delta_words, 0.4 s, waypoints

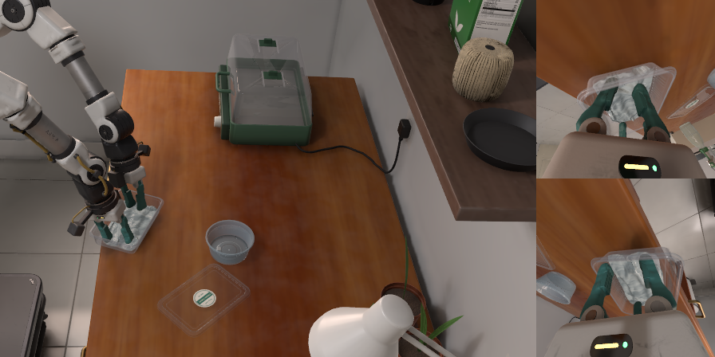R -227 1106 1060, 29 96 -4, -92 29 26, 37. L -206 1115 1179, 24 94 -26, 77 -34 -54, 20. Camera 1141, 6 65 76, 100 -9 0

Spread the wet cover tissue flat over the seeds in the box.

R left 3 down 9 away 1 tipaway 8 ccw 1 tipleft 14 L right 0 open 1
